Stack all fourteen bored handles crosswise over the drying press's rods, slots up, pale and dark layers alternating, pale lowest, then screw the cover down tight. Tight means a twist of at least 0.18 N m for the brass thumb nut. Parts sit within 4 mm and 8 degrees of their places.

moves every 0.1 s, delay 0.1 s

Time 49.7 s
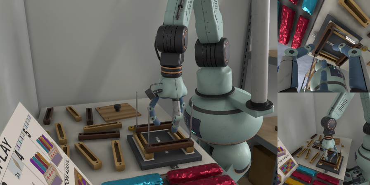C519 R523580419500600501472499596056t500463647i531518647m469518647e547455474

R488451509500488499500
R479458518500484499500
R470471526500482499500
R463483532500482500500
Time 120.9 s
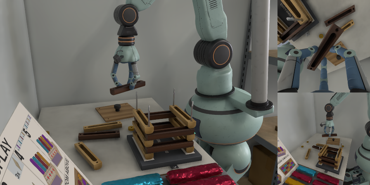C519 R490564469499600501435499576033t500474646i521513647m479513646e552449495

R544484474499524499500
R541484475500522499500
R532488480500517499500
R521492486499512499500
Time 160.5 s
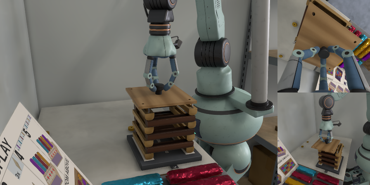C519 R515552425500600500528500404026t500479647i519510647m481509647e555449491

R509502519
R507502515500499499500
R504502510
R502502505
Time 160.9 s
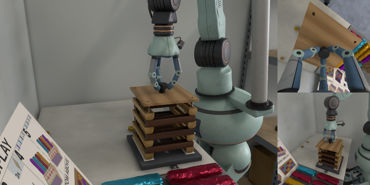C519 R518553433500600499529499404026t500479647i519510647m481509647e559447496

R501503502
R500504501
R500505500
R500506500
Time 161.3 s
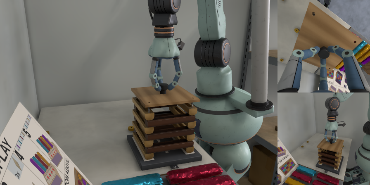C519 R519554434501600499530499405026t500479647i519510647m481509647e559447497

R500507500
R500508500
R500509500
R500507500
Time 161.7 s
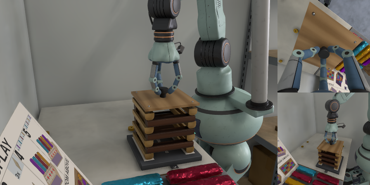C519 R519558434501600500530499405026t500479647i519510647m481509647e558448495

R500505500
R500503500
hold
hold
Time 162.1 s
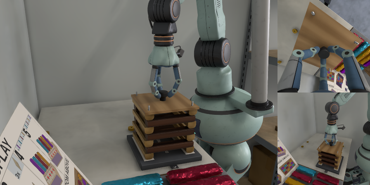C519 R519560434501600499530499404025t500479647i519510647m481509647e557448494

Rt500501500i499500500m501500500
Rt500500501i499500500m501500500
Rt500498500i502501500m498501500
Rt500496499i503502499m497502499
Rt500491499i508505499m492505499
Rt500491500m492506499
Rt500495500i505504500m495504500
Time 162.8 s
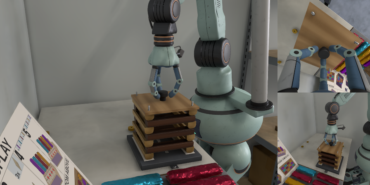C519 R519560434501600500530499405034t500475646i522512647m478511647e557448494

Rt500499500i501501500m499502500
Rm501500500
hold
R500492500
R499479500
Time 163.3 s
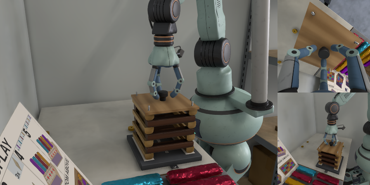C519 R519560434501600500530499405045t500470647i527515647m474515647e557448494

R489475500
R471484499
R456499498500499500500
R449514497
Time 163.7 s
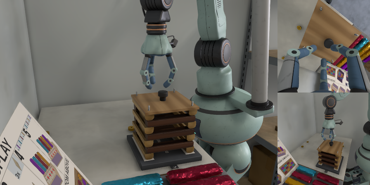C519 R510552434501600499530499405045t500470647i527515647m474515647e558448495

R449522498
R449525499
R450525499500499501500
R449525499
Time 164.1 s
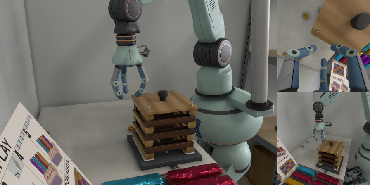C519 R488561433501600500531499405045t500470647i527515647m474515647e544453484

R449525499
R449525499500499501500
R449525498
R448526498
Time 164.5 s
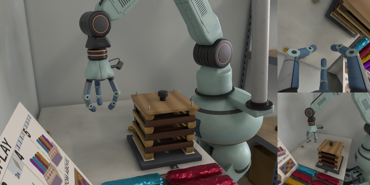C519 R469570432501600500532499405045t500470647i527515647m474515647e528463476

R449526498
R449525498500499502500
R449525498
R449526498
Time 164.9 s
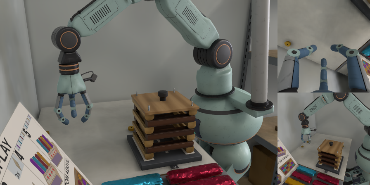C519 R444582431501600500533500406045t500470647i527515647m474515647e512478470

R449526499
R449525498500499501500
R459523498
R476520499
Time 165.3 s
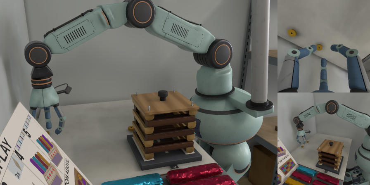C519 R425591430501600500534500406045t500470647i527515647m474515647e497500467

R489514499
R496506499
hold
R500500500
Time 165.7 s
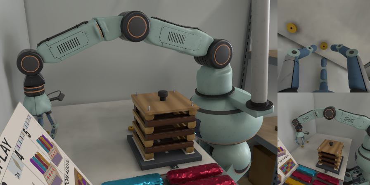C519 R418597430500600500534500406045t500470647i527515647m474515647e493512466

hold
R500504500
R500511500
R500517500
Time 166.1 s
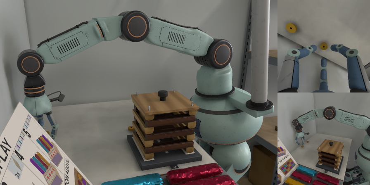C519 R418599430500600500534500406045t500470647i527515647m474515647e493511466

R500520500500499500500
R501518500
R500513500
R500508500
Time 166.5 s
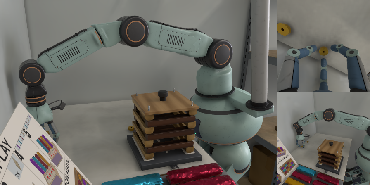C519 R418606430500600500535500406045t500470647i527515647m474515647e492515465

hold
hold
hold
Rt500513500i491495500m509495501
hold
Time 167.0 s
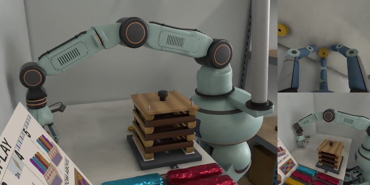C519 R418608430500600500535500406045t500470647i527515647m474515647e492516465

Ri490495500
Rm509495499
Rt500502500i495498499m510495498
Rt500503500i493496498m511494498
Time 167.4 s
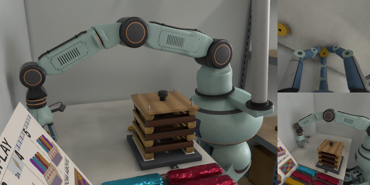C519 R418608429500600500535500406024t500481647i518510648m481511648e492516465

Rt500504499i490495497m513493496
Rt500506498i487494495m514493494
Rt500507496i484494493m512494493
Rt500509495i483495492m509496494
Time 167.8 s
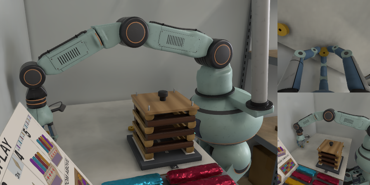C519 R418607429500600500535500406022t500481648i518509648m484509649e492516465

Rt500510494i482496492m507498495
hold
R500498500
R500487500
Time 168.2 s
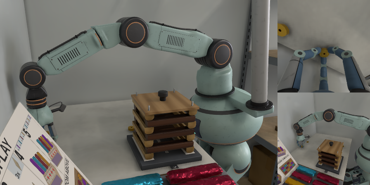C519 R418608430500600500535500406022t500484645i515512648m482510647e492516465

R502474500500498500500
R515465502500488500500
R529464505500478500500
R541467506500474500500
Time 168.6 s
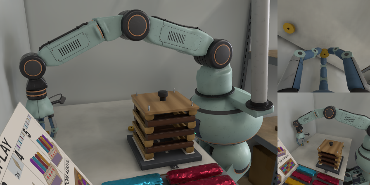C519 R420598430500600500542500409022t500484645i514513647m481510648e494507466

R546472507500473499500
R547473507500473499500
R547473508500473499500
R548473507500472499500
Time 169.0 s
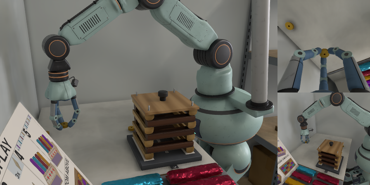C519 R437587433499600500571501429022t500484645i514513647m481510648e507483470

R548474507500472499500
R547474507501473499500
R547474507501473499500
R547474507500473499500
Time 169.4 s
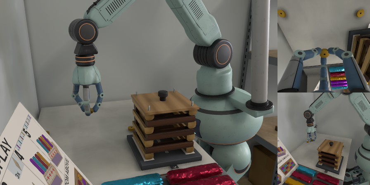C519 R457576437499600500593501464022t500484645i514513647m481510648e523466476

R546474507500473499500
R546473507500472499500
R547474507500472499500
R546475507500473499500
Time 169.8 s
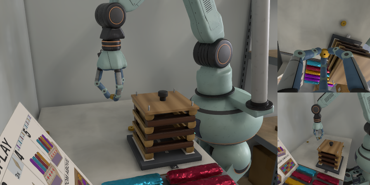C519 R480563441499600500600501509022t500484645i514513647m481510648e540454484

R543478506501475499500
R532490505501480499500
R518503503500487499500
R507506500500493498500
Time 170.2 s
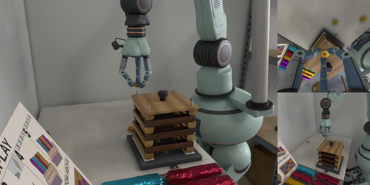C519 R498555444499600500590501544022t500484645i514513647m481510648e555448494

R502503499
hold
hold
R495501502
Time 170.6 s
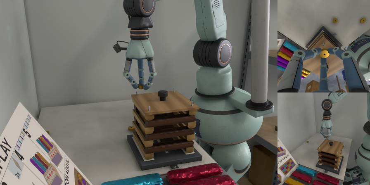C519 R500557444500600500587500549022t500484645i514513647m481510648e555448494

R491503504500500501500
R491504505
R494503504
R496503502
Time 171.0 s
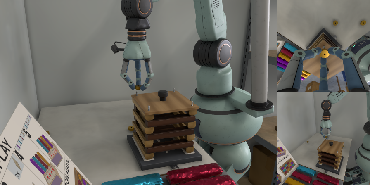C519 R497558445500600500587500549022t500484645i514513647m481510648e554449493

R498504500
R500504500
R501505500
R500506500
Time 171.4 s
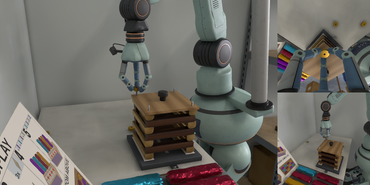C519 R496559446499600500587500549022t500484645i514513647m481510648e552449492

R500508500
R500507500
R500504500
hold
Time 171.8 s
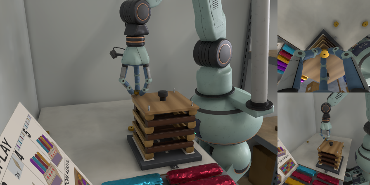C519 R496562446499600500587500549022t500484645i514513647m481510648e551450491

hold
R500501501499523500500
R500501502499547501500
R500501502500555501500
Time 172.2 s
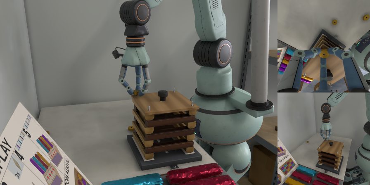C519 R497562446500600500593500537022t500484645i514513647m481510647e551450491

R501501501500557500500
R501501501500557500500
R501501501500556500500
R501501501500556500500
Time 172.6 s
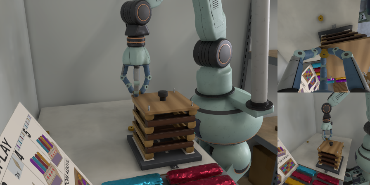C519 R497562446499600499585500447022t500484645i514513647m480510647e552449492

R501501500500555500500
R501501500500556500500
R501501500500556500500
R501501499500557500500
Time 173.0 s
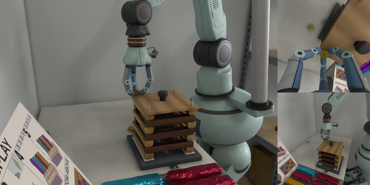C519 R497563446499600499518499402022t500484645i514513647m481510647e552449492

R501501499500556500500
R501501499500556500500
R500501499500556500500
R500501499500556500500
